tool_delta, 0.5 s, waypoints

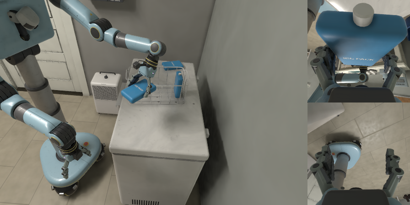R -301 795 419, -1 100 1, -46 0 -89, 104. L -49 604 717, -38 86 -35, 68 0 -73, 96. Camera 1682, 4 68 73, 100 -5 0

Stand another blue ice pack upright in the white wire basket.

R500500499 L603514424473556525490
